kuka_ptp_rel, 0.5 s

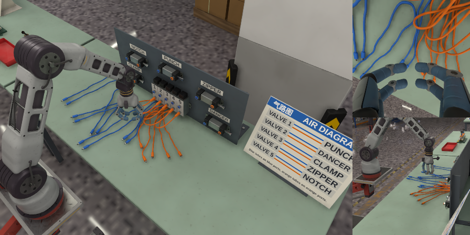R joints -3 28 109 -4 47 56, 787 11 120, -7 -5 -100, 63 -78 -1, 15, tips 18 -15 131, 18 15 131, -18 15 131, -18 -16 131. Torso joints 402. Base. Camera 278 -740 1089, 50 45 -74, 65 -76 -2

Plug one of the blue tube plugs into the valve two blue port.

PTP_REL {A1 0.06, A2 -3.19, A3 4.52, A4 3.26, A5 -0.85, A6 30.50}
GRIP(14.4)
